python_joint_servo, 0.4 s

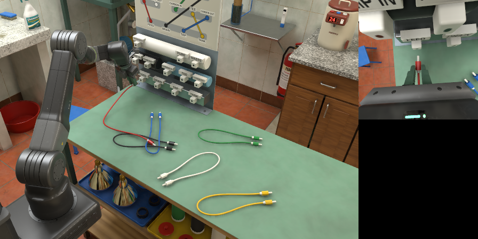R joints -27 57 54 -12 51 32, 751 248 88, 36 0 -93, 2 -100 0, 15. Torso joints 424. Base. Camera -306 -812 979, 65 47 -60, 60 -80 2
arm.servo_j([-0.480, 0.989, 0.951, -0.208, 0.883, 0.564])
arm.gripper.move(0.015)
torso.move(0.424)
base.move(0.000, 0.000, 0.000)

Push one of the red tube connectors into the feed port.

arm.servo_j([-0.467, 1.027, 0.873, -0.198, 0.918, 0.540])
arm.gripper.move(0.000)
